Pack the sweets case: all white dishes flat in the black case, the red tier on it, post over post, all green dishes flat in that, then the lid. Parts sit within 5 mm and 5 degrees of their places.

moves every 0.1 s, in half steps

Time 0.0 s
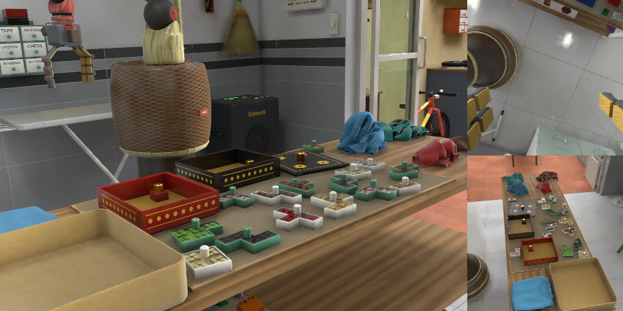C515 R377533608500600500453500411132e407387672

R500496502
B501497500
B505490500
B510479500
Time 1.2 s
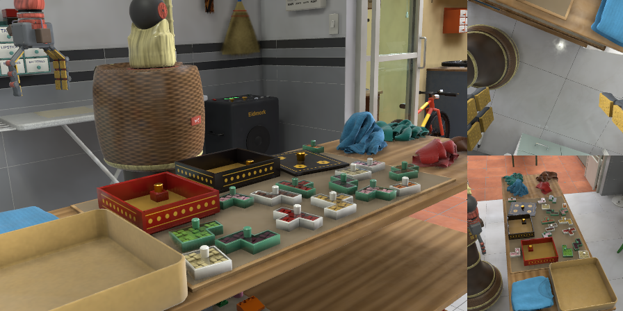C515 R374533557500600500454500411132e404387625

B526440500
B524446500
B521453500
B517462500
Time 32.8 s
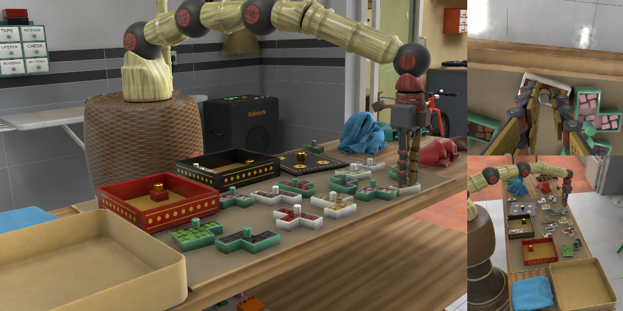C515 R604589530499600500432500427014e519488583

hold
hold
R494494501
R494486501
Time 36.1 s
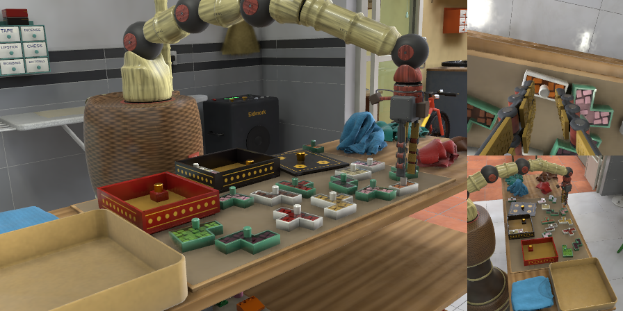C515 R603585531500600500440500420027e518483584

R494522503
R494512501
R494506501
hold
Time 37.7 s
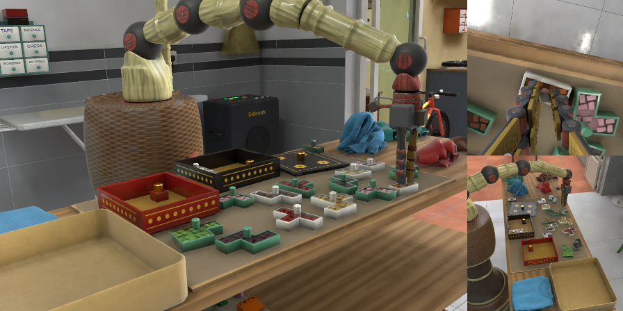C515 R603589531500600500440500420014e518485583

R496460503
R496450503
R496450503
R496460501
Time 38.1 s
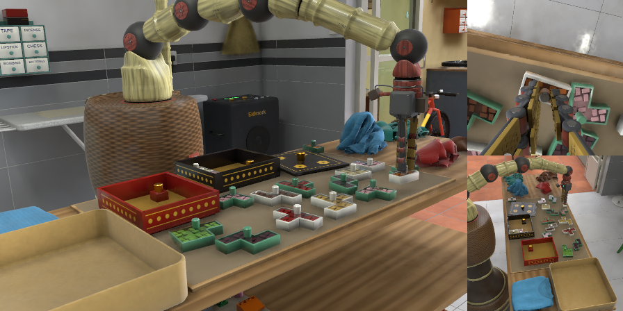C515 R603581531501600500440500420014e517479584

R496476501
hold
hold
hold
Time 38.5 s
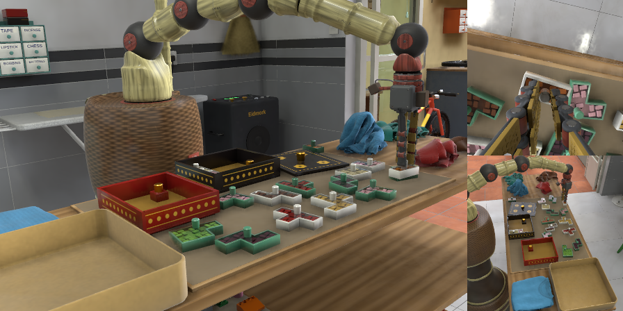C515 R603578531500600500440500420014e517478584

R496494503500500500500
hold
R494488503
R493478503
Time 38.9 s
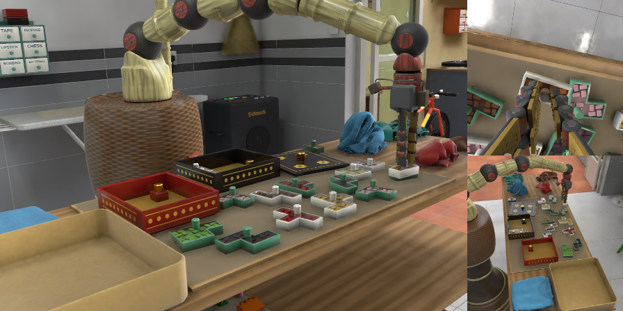C515 R603578531500600500440500420014e517477584

R479464508
R459456520500498500500
R435458533
R413474545500496500500
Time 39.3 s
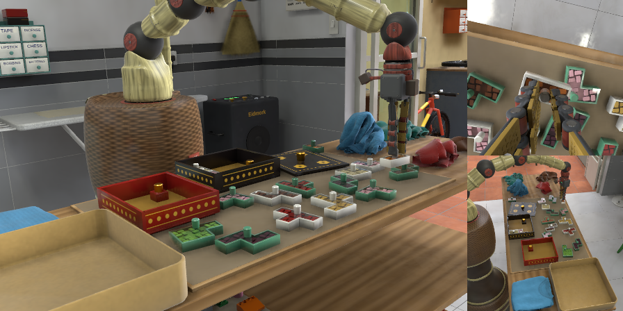C515 R596571534501600499441500419014e512462587

R398490552
R387496556502496502500
R379496560503496504500
R374496563503496504500
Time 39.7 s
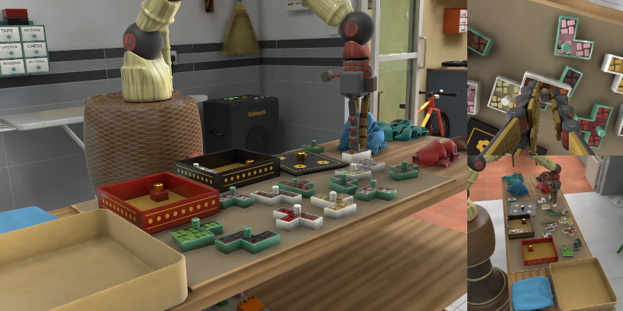C515 R574570546501600499443500418014e500442593

R372494565500496502500
R372494565500494502500
R374496565
R374496565503496504500
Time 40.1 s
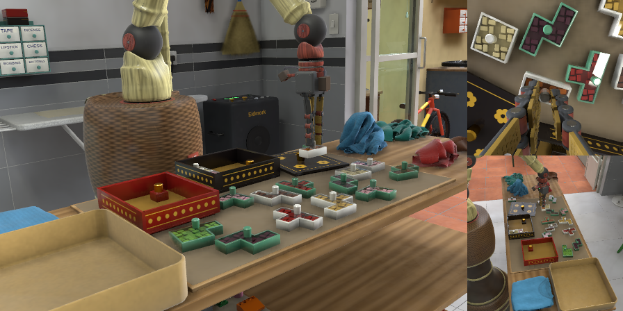C515 R548570559501600499446500416014e485427601

R377496562503496504500
R383496559502496502500
R398500552500496502500
R422508539
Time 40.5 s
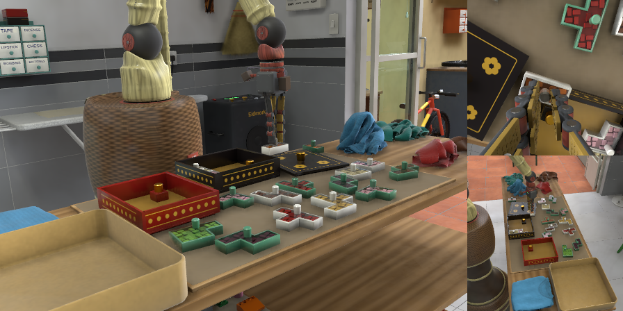C515 R524570571501600500449500414014e472418608

R448520526
R474538511502498502500
R491548504
R498542500
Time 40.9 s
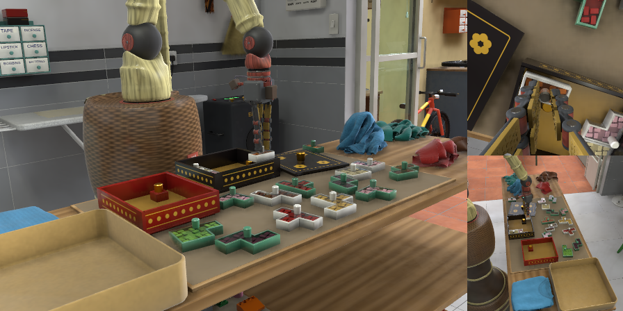C515 R517578575500600501450500414014e473420606

R498524500
R496506501
hold
hold
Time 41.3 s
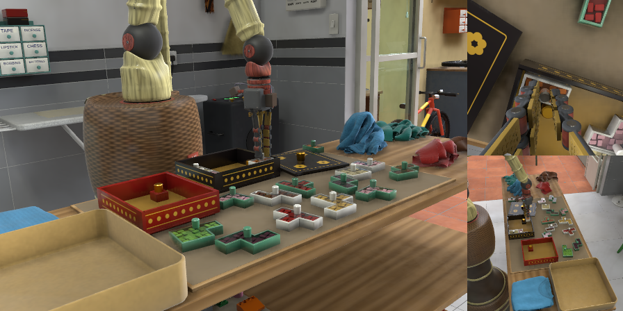C515 R517581575500600500450500414014e475422605

hold
R500498500
hold
R500498500
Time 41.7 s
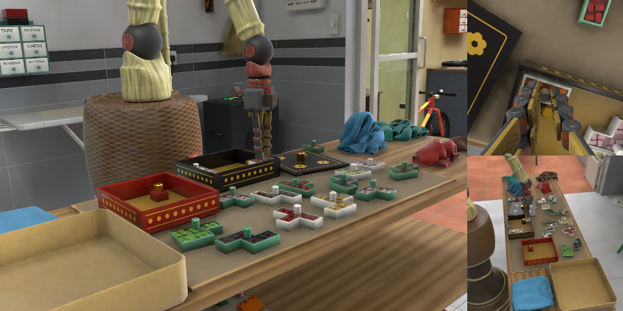C515 R517581575500600500450500414014e475422605

R502498500
R502498500
hold
hold
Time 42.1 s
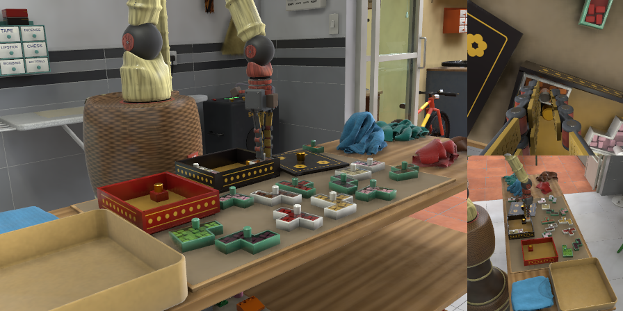C515 R518582574500600500450500414014e475422605

R498498498
R495498497
R497502496500502500500
R498504498
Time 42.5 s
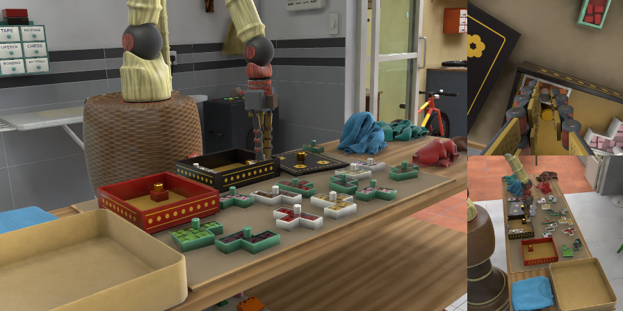C515 R518582574500600500449500414014e475423605

R498508500
R498510502
R498512502
R498512502
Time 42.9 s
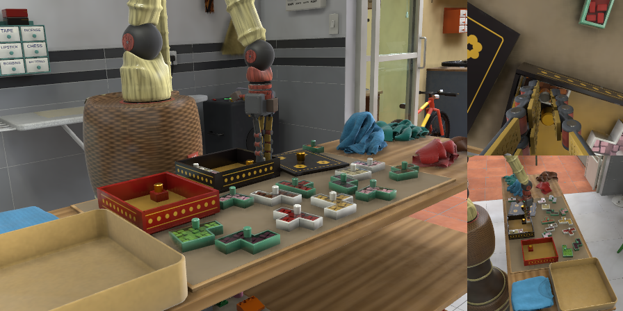C515 R518585574500600500449500414014e477424604

R500512502
R500510502
R500506500
R498502500
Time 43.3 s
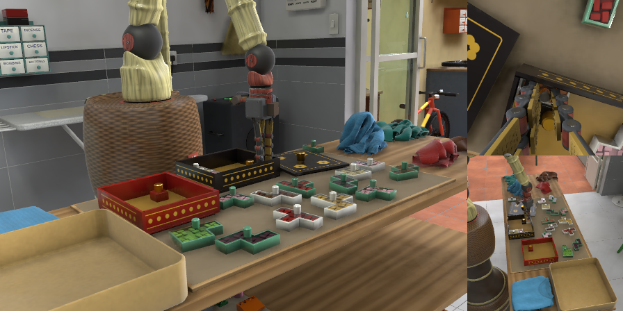C515 R518587574500600500449500414014e479426603

R498500500
hold
hold
R498498500500500500510
R498498500500500500505
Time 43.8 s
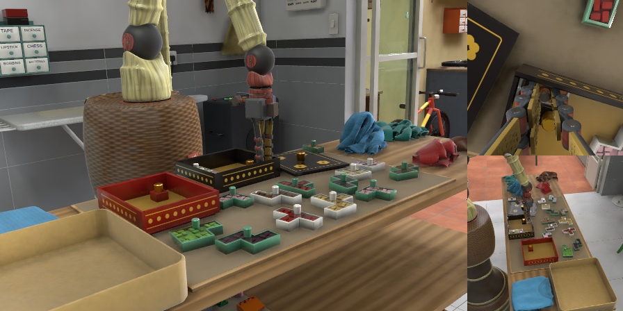C515 R518588574500600500449500414014e479426603

hold
hold
hold
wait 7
R496484501
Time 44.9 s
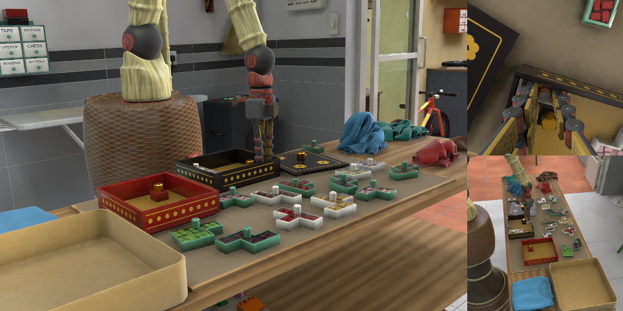C515 R518588574500600500449500414019e479426603

R498470500500500500508
R500456498500498500500
R498452492500496500500
R501464473500486500500
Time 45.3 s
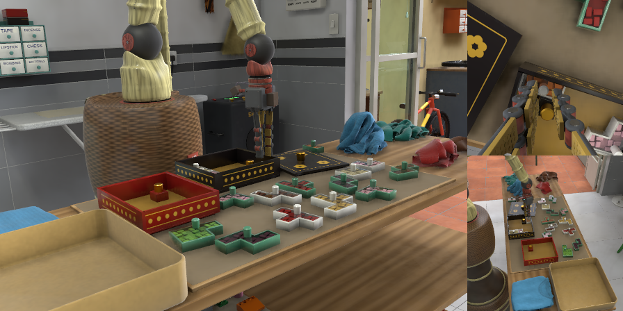C515 R518579573500600500451500413019e475422605

R505482450500472500500
R511496419500454500500
R516498393500440500500
R519498376500430500500
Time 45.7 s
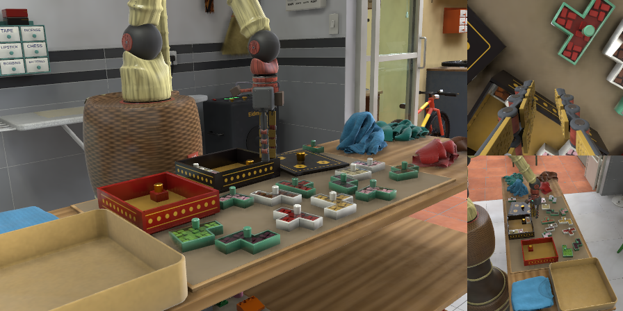C515 R521579555500600501484501401027e475424598

R520498368500426500500
R517498366500424498500
R519496366498424498500
R519496366498424498500
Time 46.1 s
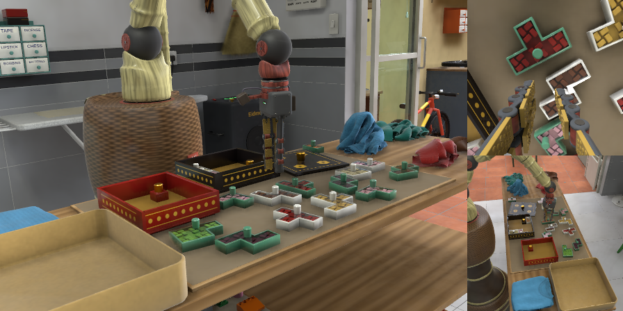C515 R525579528500600501537501407027e477433583

R519496366498422498500
R520498368498422498500
R520498370496424499500
R519502384496432499500
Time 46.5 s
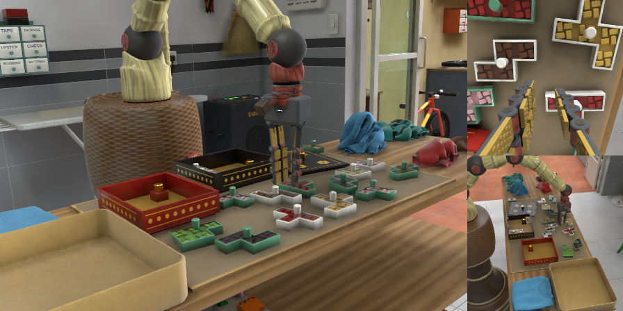C515 R530579500499600501579501439027e479446569

R516506403498444498500
R512506433498460498500
R507502460498474498500
R503498485
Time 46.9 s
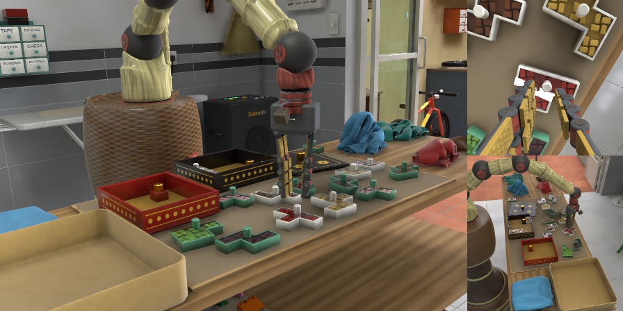C515 R532580487499600501592501462027e481457561

R500496498498496498500
hold
hold
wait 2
R501496504
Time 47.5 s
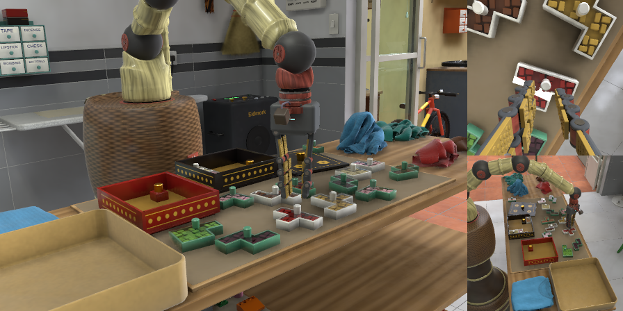C515 R532581487500600501593500462027e480457561

R501496506
hold
hold
hold
R501504504
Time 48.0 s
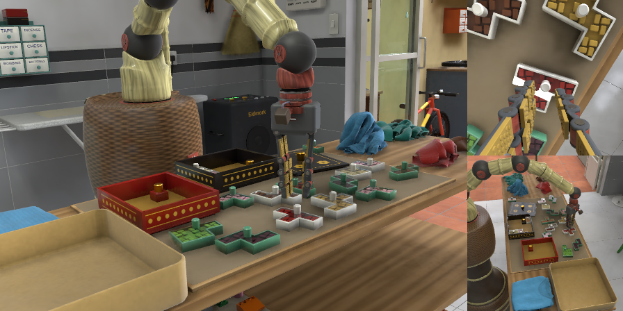C515 R532581487500600500593500462027e481457561

R501514506
R501524506
R501526504
R501526504
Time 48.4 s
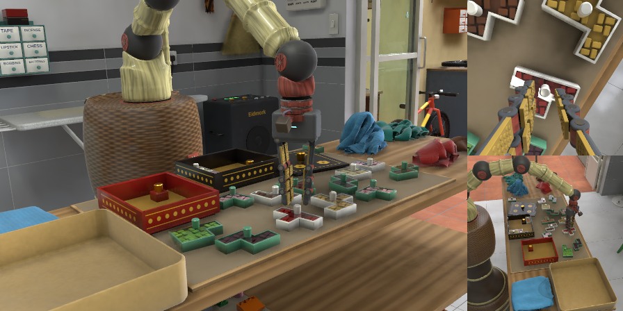C515 R533585487500600501593500462027e482460560

R499522504
R499514504
R498504502
hold
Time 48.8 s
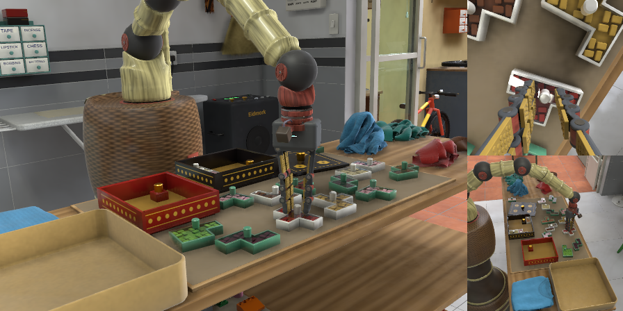C515 R533589487500600501593500462027e482463559

R498496502498500500473
hold
hold
hold
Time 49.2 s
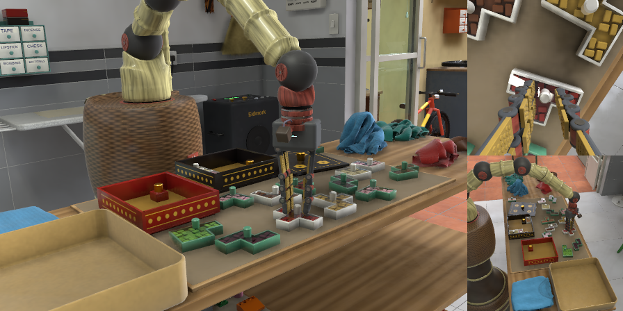C515 R533589487500600500593500462027e482462559

hold
hold
hold
hold
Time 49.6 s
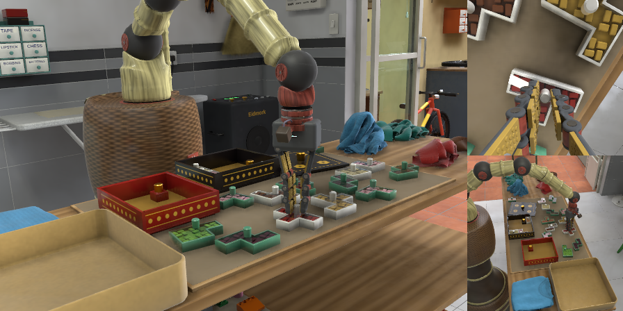C515 R533590487500600500593500462014e482462559

R499494504
R499486504
R500474502
R500458502
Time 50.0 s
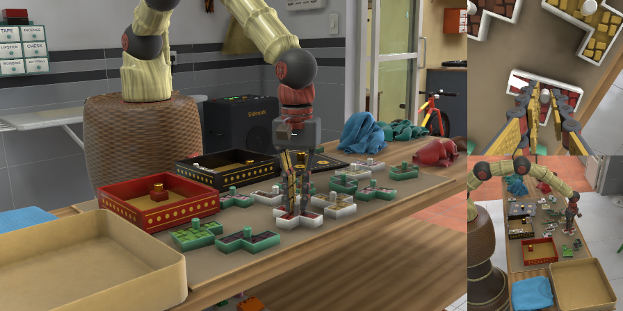C515 R533588487500600500593500462014e482461560

R498450502
R498450502
R498458502
R498476502
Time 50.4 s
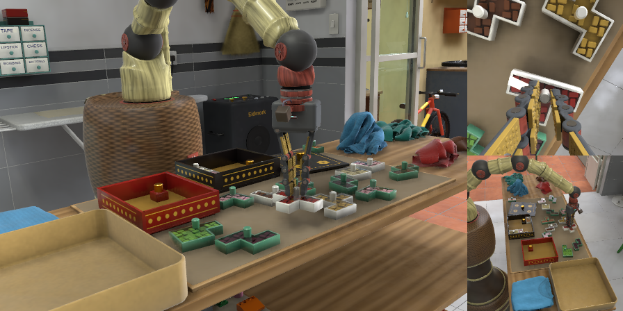C515 R533579488500600500593500462014e481456562

R500488502
hold
hold
hold
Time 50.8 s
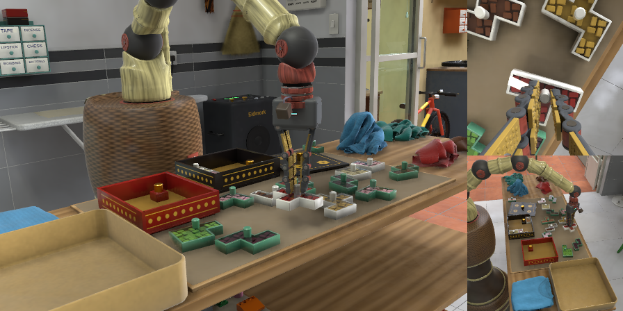C515 R533578487500600500593500462014e481456562

hold
hold
R497494505
hold
hold
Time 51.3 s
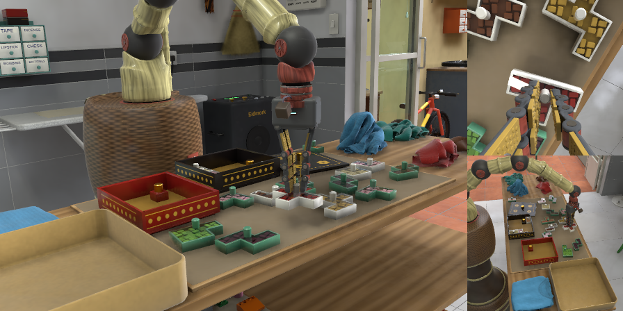C515 R533578488500600500593500462014e481455562

hold
hold
R491482516500508500500
R482466532500520500500
R467454559500540500500
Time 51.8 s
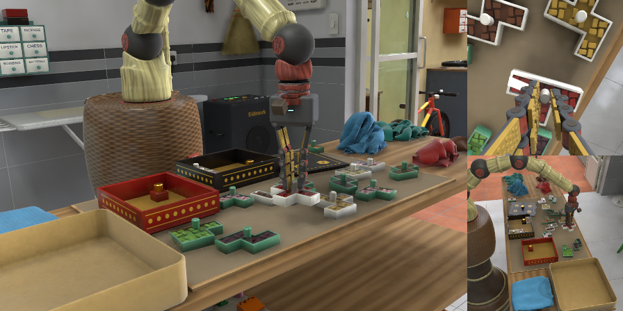C515 R531576490500600500590500457014e479451564

R453454582500558500500
R439470607500576502500
R433484619502586502500
R428496626502592502500
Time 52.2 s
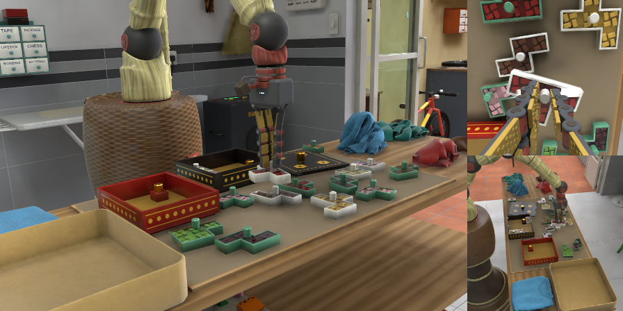C515 R519570510500600499558499419014e472434576

R428496626502594502500
R429496628502592502500
R428496626502592502500
R431496621502588502500
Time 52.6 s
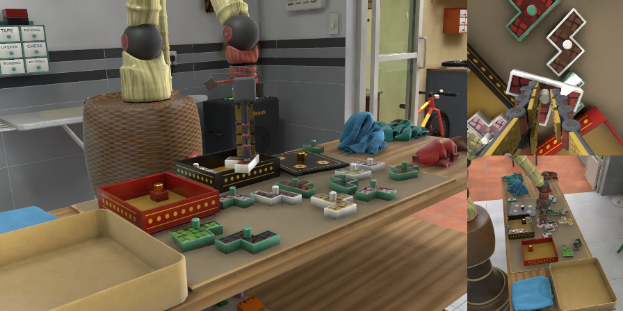C515 R505570535501600499496499400013e464422591

R437498610502580502500
R451504587502562502500
R467516561502544502500
R482534532502524502500
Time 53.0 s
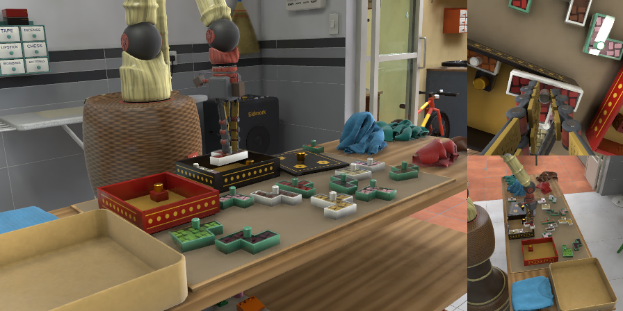C515 R494572554500600499452500412013e459416600

R492548512502510500500
R496544503
R498530500
R498510502
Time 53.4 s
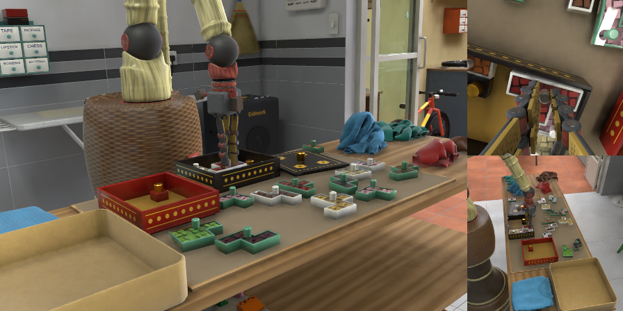C515 R494581555500600501448501415013e462421595

hold
hold
R498496502
hold
